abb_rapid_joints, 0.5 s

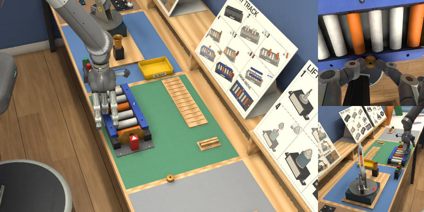R joints -14 23 -13 124 -8 39 73, 493 4 76, -1 -7 -100, 14 -99 7, 18, tips 0 -23 175, 30 114 165, 0 18 177, -30 114 165. Torso joints 732. Base. Camera 610 -1245 1238, 5 73 -68, 100 -6 1
MoveAbsJ [-14.4,23.2,-12.9,124.0,-7.9,39.3,72.6], vmax, fine, tool0;
g_MoveTo 17.5;
Set_thumb [0.0,-22.8,175.0];
Set_index [30.3,114.1,165.5];
Set_middle [0.0,18.1,177.3];
Set_ring [-30.3,114.2,165.3];
Set_torso [732.1];
Set_base [0.0,0.0,0.0];

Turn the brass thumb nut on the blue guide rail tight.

MoveAbsJ [-19.7,25.3,-20.0,121.9,-1.9,43.7,103.0], vmax, fine, tool0;
g_MoveTo 0.0;
Set_thumb [0.0,-4.4,167.3];
Set_index [30.3,99.4,174.7];
Set_middle [0.0,-11.1,163.3];
Set_ring [-30.3,99.0,174.5];
Set_base [-0.2,0.0,0.0];
